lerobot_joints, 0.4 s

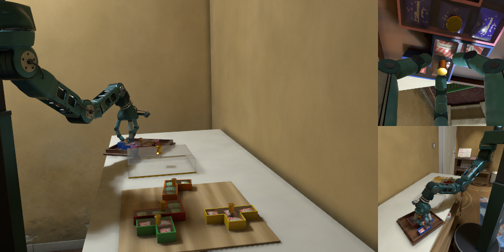R joints -87 50 59 -6 -70 -163, 112 617 852, -8 3 -100, -31 -95 0, 35, tips 0 -25 152, 24 14 151, -21 12 152. Torso joints 583. Base. Camera 923 -906 1214, -31 93 -18, 95 31 -3
{"j1.pos": -87.0, "j2.pos": 50.4, "j3.pos": 59.1, "j4.pos": -6.5, "j5.pos": -69.7, "j6.pos": -163.1, "grip.pos": 24, "thumb_x.pos": 0.0, "thumb_y.pos": -24.6, "thumb_z.pos": 152.2, "index_x.pos": 24.2, "index_y.pos": 14.0, "index_z.pos": 151.3, "middle_x.pos": -21.3, "middle_y.pos": 12.3, "middle_z.pos": 152.0, "t1.pos": 583.5, "forward.pos": 0.0, "left.pos": 0.0, "turn_left.pos": 0.0}

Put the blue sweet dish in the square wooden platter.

{"j1.pos": -86.9, "j2.pos": 50.7, "j3.pos": 59.8, "j4.pos": -6.4, "j5.pos": -70.6, "j6.pos": -163.2, "grip.pos": 26, "thumb_x.pos": 0.0, "thumb_y.pos": -25.0, "thumb_z.pos": 152.2, "index_x.pos": 27.9, "index_y.pos": 16.3, "index_z.pos": 152.8, "middle_x.pos": -22.2, "middle_y.pos": 12.9, "middle_z.pos": 152.1, "t1.pos": 583.5, "forward.pos": 0.1, "left.pos": 0.0, "turn_left.pos": 0.0}
